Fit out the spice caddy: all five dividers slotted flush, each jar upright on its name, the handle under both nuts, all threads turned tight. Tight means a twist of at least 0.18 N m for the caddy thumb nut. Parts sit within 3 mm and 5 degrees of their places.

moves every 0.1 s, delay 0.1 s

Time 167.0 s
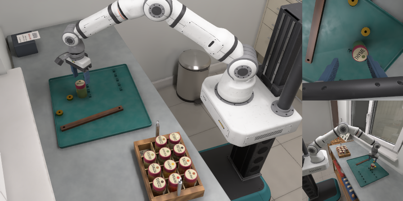C546 R424739516500600499418501558064e507644504

hold
hold
hold
R500508500
R500516499
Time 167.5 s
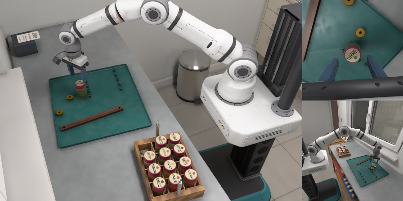C546 R422740517500600500417500555064e506646504

R501520499
R501520500
R501516500
R500511500
R500505500
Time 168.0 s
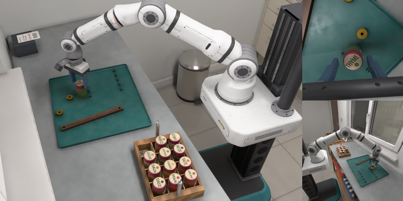C546 R422750517500600500417500555064e504650504

hold
hold
R500500500500500500472
hold
hold
hold
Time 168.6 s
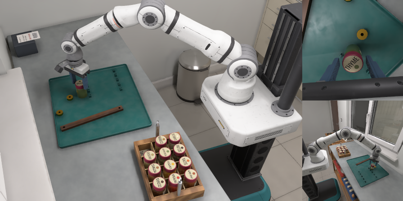C546 R422751517500600500417500555051e504650504

hold
hold
hold
R500499500500500500492
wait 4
R500487500
R502475498500501500500
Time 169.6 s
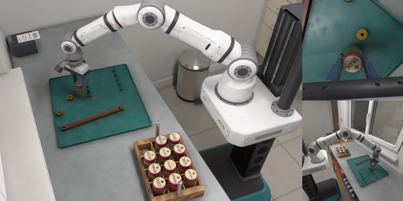C546 R422750517500600500417501555044e504649504

R510467489500506501500
R519468479500511500500
R527474471500515500500
R530483467500517500500
R532488465500518499500
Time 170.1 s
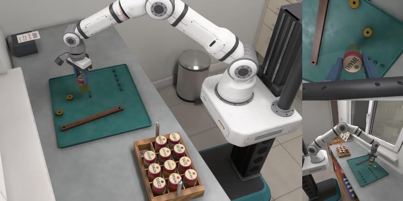C546 R431735507499600500428500569044e515633498

R532490464500518499500
R532492465499518500500
R532493465499517500500
R531493465500517499500
R531494465500518499500
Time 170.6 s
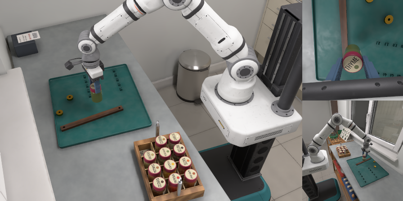C546 R446731490499600500452500588044e525622491

R532495465500518500500
R532495465499518500500
R532495465499518500500
R531496465500518500500
R531497465500518499500
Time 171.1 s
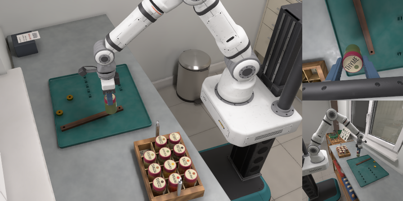C546 R463729471499600500484500599044e536614482

R531497465499518499500
R531497465499518500500
R532497465500518500500
R532497465500518500500
R531498465499518500500
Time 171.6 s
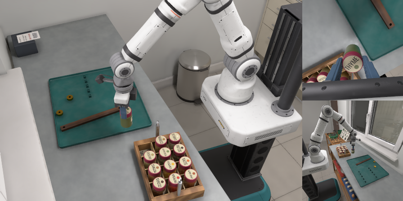C546 R482727449500600500522500598044e549608474

R531498465499517499500
R529498467500517499500
R523499474500514500500
R516499482499509500500
R508499491499504499500
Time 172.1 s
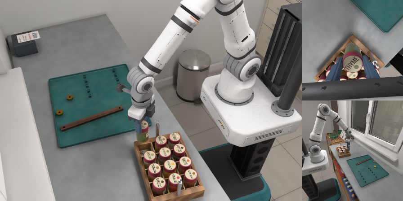C546 R496727433500600500549500587044e556606469

hold
R500500500500500500500
hold
hold
R500509500
